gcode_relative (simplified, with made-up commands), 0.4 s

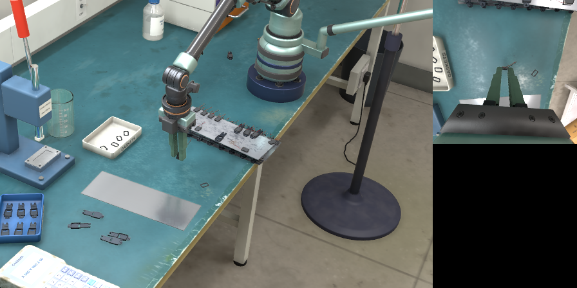R 513 26 856, -14 -1 -99, -5 100 0, 13. Camera 1650 839 1898, -69 -43 -58, -58 81 9

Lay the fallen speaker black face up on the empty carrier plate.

G91 G1 X54.9 Y2.7 Z-0.1 A1.0 B-22.4 C-0.2 S8.4
